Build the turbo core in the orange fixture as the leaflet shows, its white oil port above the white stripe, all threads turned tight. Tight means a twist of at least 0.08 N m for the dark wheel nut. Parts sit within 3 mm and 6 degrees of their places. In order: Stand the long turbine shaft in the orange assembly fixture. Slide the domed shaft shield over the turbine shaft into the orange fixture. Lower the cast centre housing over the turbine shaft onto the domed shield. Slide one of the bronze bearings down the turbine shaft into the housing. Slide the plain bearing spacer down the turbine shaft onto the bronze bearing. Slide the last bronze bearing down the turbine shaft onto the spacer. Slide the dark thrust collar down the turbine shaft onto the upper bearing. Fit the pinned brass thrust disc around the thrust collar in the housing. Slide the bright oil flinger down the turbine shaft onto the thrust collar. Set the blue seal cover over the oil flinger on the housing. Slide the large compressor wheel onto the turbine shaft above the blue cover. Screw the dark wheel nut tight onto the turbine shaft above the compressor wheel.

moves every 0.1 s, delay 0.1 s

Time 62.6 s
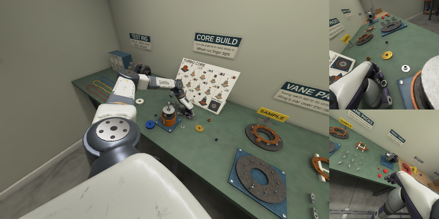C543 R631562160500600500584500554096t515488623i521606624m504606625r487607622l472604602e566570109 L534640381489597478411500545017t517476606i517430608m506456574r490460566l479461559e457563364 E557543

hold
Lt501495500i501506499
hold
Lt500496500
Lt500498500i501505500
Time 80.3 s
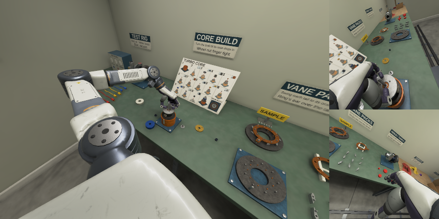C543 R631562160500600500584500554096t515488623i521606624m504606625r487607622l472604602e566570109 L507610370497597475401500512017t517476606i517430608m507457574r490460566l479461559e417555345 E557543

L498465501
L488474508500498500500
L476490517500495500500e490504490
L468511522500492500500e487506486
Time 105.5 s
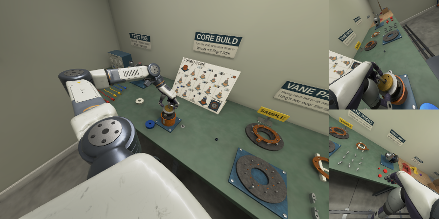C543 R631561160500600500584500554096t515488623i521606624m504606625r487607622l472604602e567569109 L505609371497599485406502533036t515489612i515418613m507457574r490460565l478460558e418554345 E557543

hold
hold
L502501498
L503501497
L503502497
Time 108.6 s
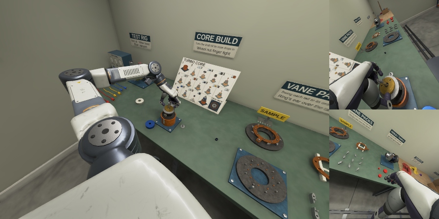C543 R631561160500600500584500554096t515488623i521606624m504606625r487607622l472604602e567569109 L507606370497599485405502533027t516483610i516425610m507457574r490460566l478461559e418554346 E557543

Lt501494498i501506499
Li500501500
Lt499500499i500505498m500500499r500499499l501500499
Lt500500499i500503500m500500501r500500501l501500500
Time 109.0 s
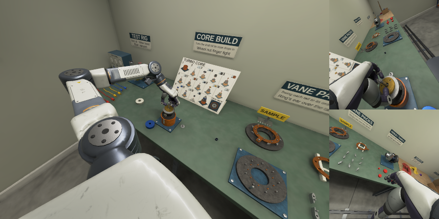C543 R631561160500600500584500554096t515488623i521606624m504606625r487607622l472604602e567569109 L507606370497599485406502533015t517475607i517432608m507457574r490460566l478461559e418554346 E557543

Lt500498500r500500501
Ll500500501
Lt500499500i500502500
Lt501493498i502508497m500500498r500499498l500500499
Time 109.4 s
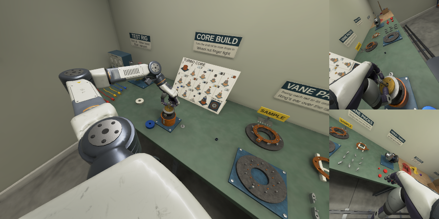C543 R631561160500600500584500554096t515488623i521606624m504606625r487607622l472604602e567569109 L507606370497599485405502533012t517473606i517435608m507457575r490460566l479461559e418554346 E557543

Lt500498500i500499500m500499500r499500500l501500500
L500501500i499498501l501500500
L500504500t500502501r500500501l500500501
L500506500
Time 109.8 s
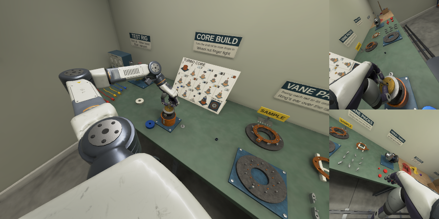C543 R631561160500600500584500554096t515488623i521606624m504606625r487607622l472604602e567569109 L507607370497599485405502533009t517470606i518436608m507456574r490460566l479461559e418554346 E557543

L500506500
L500505500
L500504500
hold
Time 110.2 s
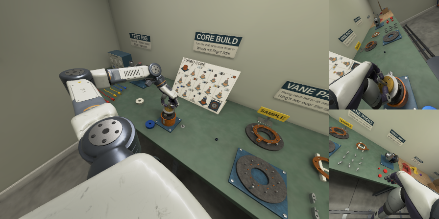C543 R631561160500600500584500554096t515488623i521606624m504606625r487607622l472604602e567569109 L507609370497599485405502533011t517471606i517435608m507456575r490460566l479461560e418554346 E557543

L499502500
L499502500
L499502500
L499501500
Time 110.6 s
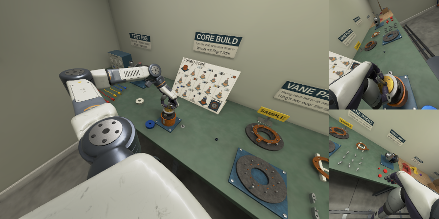C543 R631561160500600500584500554096t515488623i521606624m504606625r487607622l472604602e567569109 L506610370497599485406502533011t517471606i517435608m507456575r490460566l479461560e418554346 E557543

L499501500
L499501500
L500501501
L501501501
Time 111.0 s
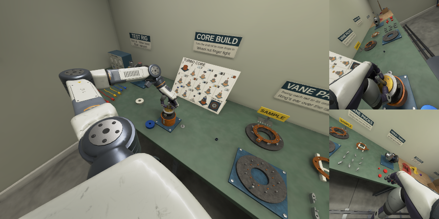C543 R631561160500600500584500554096t515488623i521606624m504606625r487607622l472604602e567569109 L506610370497599485406502533011t517471606i517435608m507456575r490460566l479461560e418554346 E557543

L501501500
hold
hold
hold
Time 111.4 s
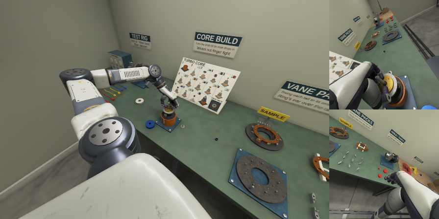C543 R631561160500600500584500554096t515488623i521606624m504606625r487607622l472604602e567569109 L506611370497599485405502533011t517471606i517435608m507456575r490460566l479461560e418554346 E557543

L500491500t499507500i499493499
L500480500t499509501i499492500
L500468500t499507500
L503463499500502500500i500497500
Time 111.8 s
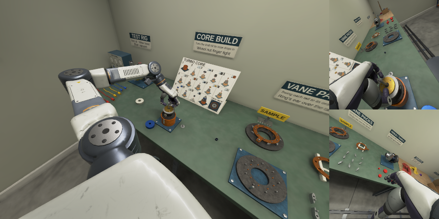C543 R631561160500600500584500554096t515488623i521606624m504606625r487607622l472604602e567569109 L506605370497599485405502533021t517478607i517429608m507456575r490460566l479461560e418554345 E557543

L515477494500512500500
L528498489499523501500t500499500
L532516487499531502500
L529524489499534502500
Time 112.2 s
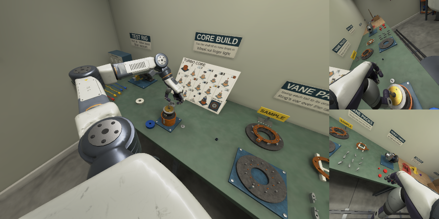C543 R632561160500600500584500554096t515488623i521606624m504606625r487607622l472604602e567569109 L514598368493599486415501552022t516479606i517427608m507456575r490460566l479461560e425554351 E557543

L523529490499535501500
L519528491499535501500
L516528492500535501500e547503517
L515529493500535501500e548502514
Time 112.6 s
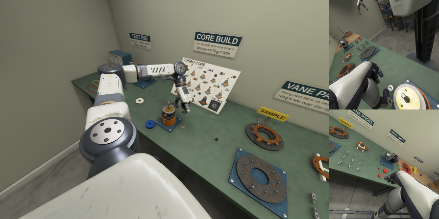C543 R631561160500600500584500554096t515488623i521606624m504606625r487607622l472604602e567569109 L523610363485598490451501587022t516479606i517427608m507456575r490460566l479461560e444555361 E557543

L513531495500535502500
L510534495500534502500
L507536496501532501500
L505536497501528501500
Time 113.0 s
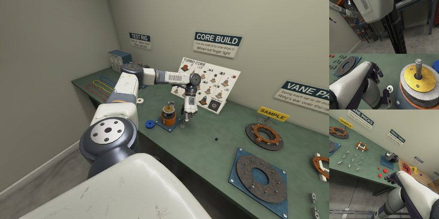C543 R631561160500600500584500554096t515488623i521606624m504606625r487607622l472604602e566569109 L527623361480598499499501600022t516479606i517427608m507456575r490460566l479461560e463557365 E557543

L503530498501519501500
L501523499500511500500
L500516500
L500510500
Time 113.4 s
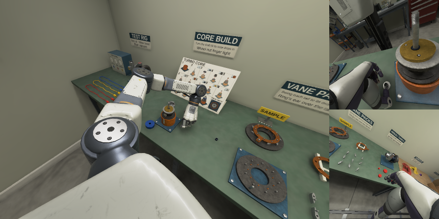C543 R631561160500600500584500554096t515488623i521606624m504606625r487607622l472604602e566569109 L528635361480598505524500597022t516479606i517427608m507456575r490460566l479461560e473562365 E557543

hold
hold
hold
hold
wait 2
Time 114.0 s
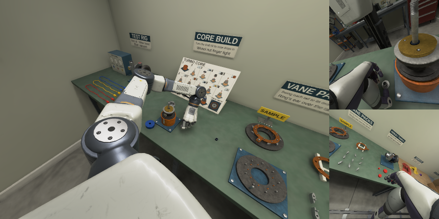C543 R631561160500600500584500554096t515488623i521606624m504606625r487607622l472604602e567569109 L528637361480598505523500597022t516479606i517427608m507456575r490460566l479461560e474563365 E557543

hold
L499506499
L499512498
L500512498
L501508499
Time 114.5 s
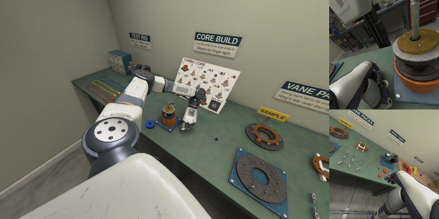C543 R631561160500600500584500554096t515488623i521606624m504606625r487607622l472604602e567569109 L528640360480598505523500597022t516479606i517427608m507456575r490460566l479461560e474564365 E557543

hold
hold
hold
L500501500500501501500t501495500i500505500
hold
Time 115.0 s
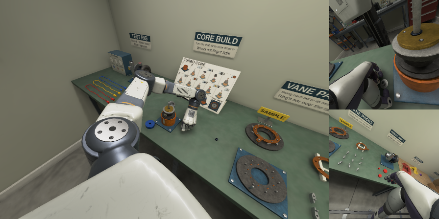C543 R631561160500600500584500554096t515488623i521606624m504606625r487607622l472604602e567569109 L528641360480598505523500597022t516479606i517427608m507456575r490460566l479461560e475565365 E557543

L500501500500500500500
Li501505500
Li501505500
Lt499503500
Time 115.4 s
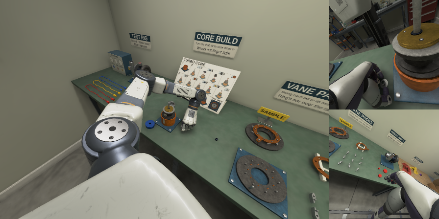C543 R631561160500600500584500554096t515488623i521606624m504606625r487607622l472604602e567569109 L528641360480598505524500597015t517474606i517432608m507456575r490460566l479461560e475565365 E557543

Li500505500
Li500505500
hold
Li501505500
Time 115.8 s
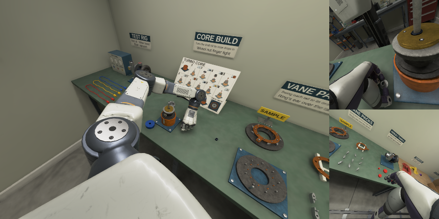C543 R631561160500600500584500554096t515488623i521606624m504606625r487607622l472604602e567569109 L528641360480598505524500597014t517476606i518439608m507456575r490460566l479461560e475565365 E557543

Lt500499500i500501499
Lt500496499i500503498m500501497r500500498l500500498
L500499501r500500497l501500497
L500495500t501496499i501504498m500500497
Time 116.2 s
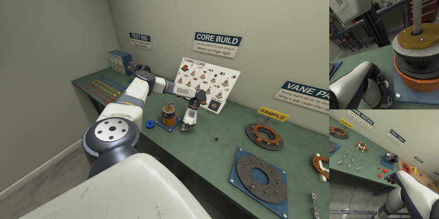C543 R631561160500600500584500554096t515488623i521606624m504606625r487607622l472604602e567569109 L528641360480598505524500597013t517476606i518439608m507456573r490460565l479461559e475565365 E557543

L500491500t500498499m500500497r500500497l501500497e500493501
L500489500t500499499i501504498m500500497r500500497
L500484500500498500500t499499499m500500497
L499478500500496500500r500499498l500499499
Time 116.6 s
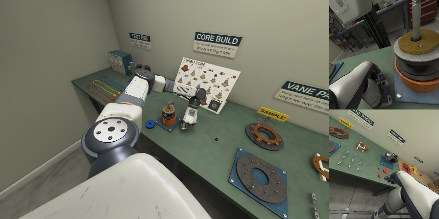C543 R631561160500600500584500554096t515488623i521606624m504606625r487607622l472604602e567569109 L528638360480598505524500597012t518475607i518439608m507456570r490460562l479461556e475563365 E557543

L498471501500492500500
L497465502500488500500
L495463502500485500500
L493462503500483500500
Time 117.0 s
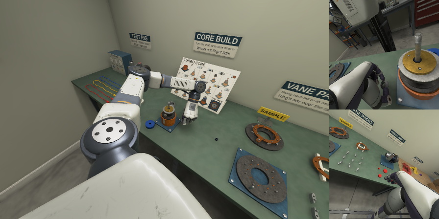C543 R631561160500600500584500554096t515488623i521606624m504606625r487607622l472604602e566569109 L527627361479598503513500599012t517475607i518439608m507456568r490459560l479460555e469560365 E557543

L491464504500482500500
L489466506500481500500
L486468506500481500500
L484469507499482500500
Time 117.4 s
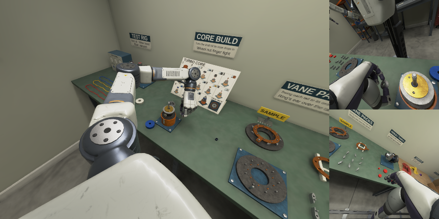C543 R631561160500600500584500554096t515488623i521606624m504606625r487607622l472604602e566569109 L523610362480598497484499599012t517475607i518439608m507456568r490459560l479460555e455555364 E557543

L481471509500482500500
L476473511500482501500
L473477511500484500500
L473485511499488500500
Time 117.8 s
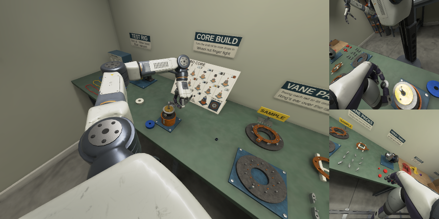C543 R631561160500600500584500554096t515488623i521606624m504606625r487607622l472604602e566569109 L516599366481598493462499593012t517475607i518439608m507456568r490459560l479460555e446553361 E557543

L477492510500491500500
L484498507500494501500
L491501504
L495502503
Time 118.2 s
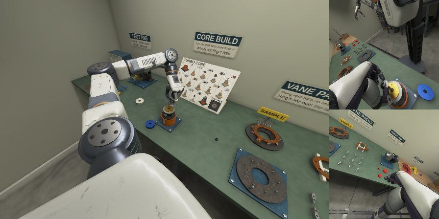C543 R631561160500600500584500554096t515488623i521606624m504606625r487607622l472604602e567569109 L507595369482598490449500586012t517475607i518439608m507456568r490459560l479460555e437553358 E557543

L498502502500499500500
hold
hold
hold
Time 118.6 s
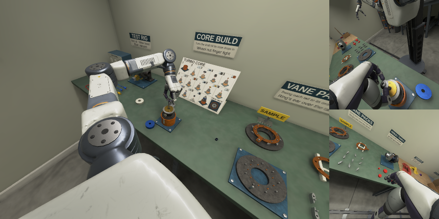C543 R631561160500600500584500554096t515488623i521606624m504606625r487607622l472604602e567569109 L505596370482598489448500585012t517475607i518439608m507456568r490459560l479460555e436553357 E557543

L501502498
L502504497501501499500
L501506498
L500507499
